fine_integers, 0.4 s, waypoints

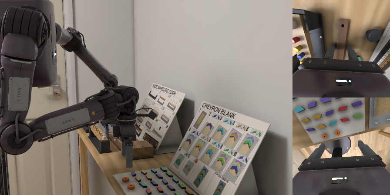R 360 -104 124, 0 0 -100, 0 -100 0, 110. L 361 557 14, 0 0 -100, 99 16 0, 41. Base. Camera 229 -1284 531, 16 97 -17, 99 -17 -1
36021,-10445,12395,31396,2,-35,11000,36095,55711,1410,20306,23953,-37,4070,0,0,0

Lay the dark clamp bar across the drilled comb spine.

36026,-10452,12401,31409,2,-37,11000,36092,55717,1418,20311,23953,-41,318,4,2,-3
